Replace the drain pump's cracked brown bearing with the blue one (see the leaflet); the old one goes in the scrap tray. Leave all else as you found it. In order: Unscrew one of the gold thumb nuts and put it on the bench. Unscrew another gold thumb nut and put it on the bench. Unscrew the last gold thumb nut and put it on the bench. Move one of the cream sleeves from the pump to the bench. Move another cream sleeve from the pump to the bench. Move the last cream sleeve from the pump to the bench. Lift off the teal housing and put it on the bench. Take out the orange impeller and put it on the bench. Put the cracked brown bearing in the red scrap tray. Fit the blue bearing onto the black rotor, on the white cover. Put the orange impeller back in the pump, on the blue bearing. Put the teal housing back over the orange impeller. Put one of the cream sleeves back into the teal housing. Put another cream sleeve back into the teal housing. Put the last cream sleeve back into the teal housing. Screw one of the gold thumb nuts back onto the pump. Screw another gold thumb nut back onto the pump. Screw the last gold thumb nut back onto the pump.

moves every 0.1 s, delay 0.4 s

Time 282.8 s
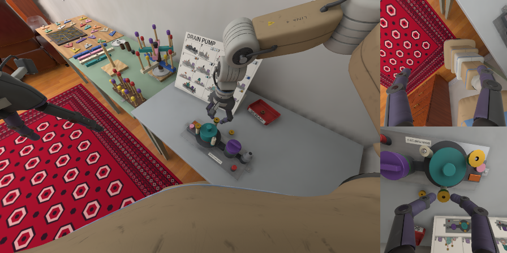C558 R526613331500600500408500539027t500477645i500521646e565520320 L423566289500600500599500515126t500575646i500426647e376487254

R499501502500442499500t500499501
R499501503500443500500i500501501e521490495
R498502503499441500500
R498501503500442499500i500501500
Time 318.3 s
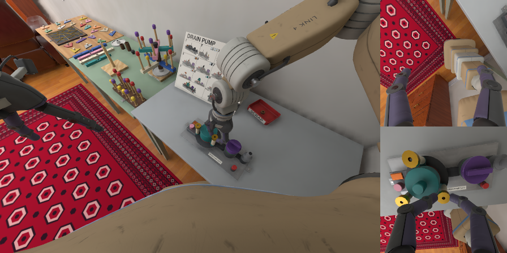C558 R522614310500600500544500410018t500482645i500517646e560515319 L423566289500600500599500515126t500575646i500426647e376487253

R498501503500558499500
R498501503500559500500
R498501503500559500500e526503500
R498501503500558500500
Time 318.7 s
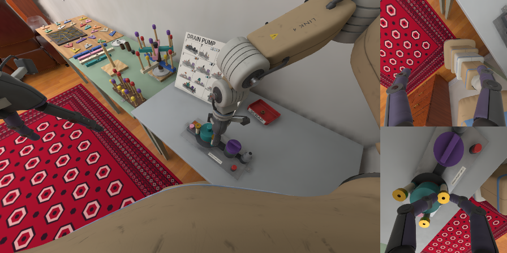C558 R522614310500600500460500408018t500482645i500517646e560516319 L423566289500600500599500515126t500575646i500426647e376487254

R498502503500558500500
R498501503500559500500e525503499
R498501503500559499500
R498502503500558499500
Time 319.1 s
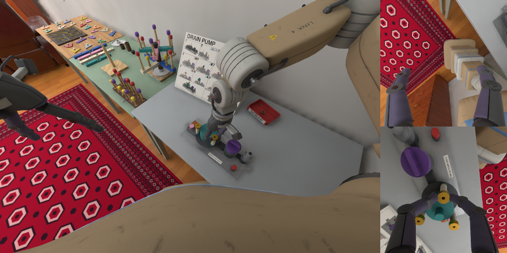C558 R522614310500600500404500471018t500482645i500517646e561519320 L423566289500600500599500515126t500575646i500426647e376487254

R499501503500554500500
R499501503500535500500
hold
R498501503500502500500
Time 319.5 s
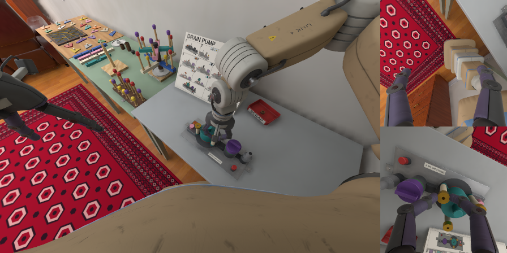C558 R522614310501600500416501554018t500482645i500517646e561520320 L423566289500600500599500515126t500575646i500426647e376487254

hold
Rt500511496i500483494
R499501503500498499500t500504499i500494498
R499501503500493499500t500499500i500501500
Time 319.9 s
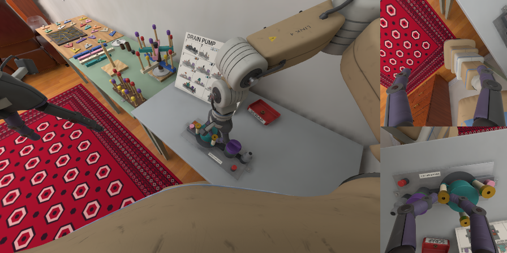C558 R522614310500600500437500578018t500482645i500517646e562521321 L423566289500600500599500515126t500575646i500426647e376487254

R499500502500473500500t500497500i500503500e524494497
R499499502500453500500t500497500i500503500
R498500502500444500500
R498501503500441499500
